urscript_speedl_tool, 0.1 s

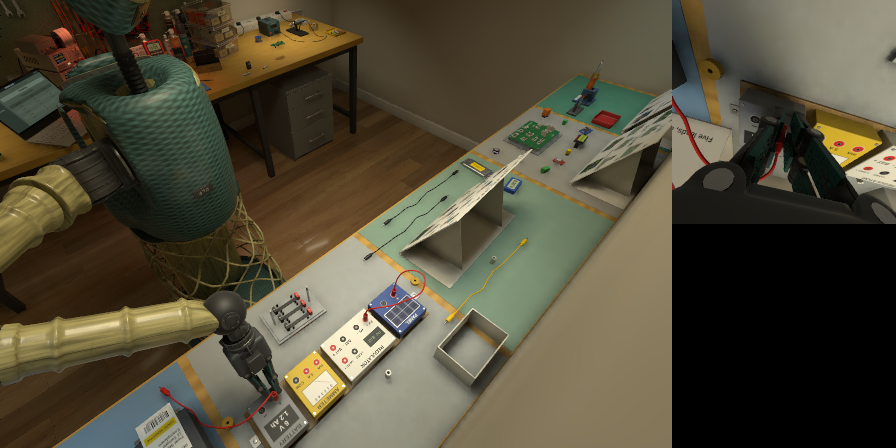R -185 827 269, 27 91 -32, 74 2 67, 11. Base. Camera 893, -3 73 68, 100 3 0

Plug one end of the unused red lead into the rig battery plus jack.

speedl(in_tool([0.017, 0.001, 0.035, 0.00, 0.00, 0.00]), a=5)
rq_move(254)
set_base([0.000, 0.000, 0.00])
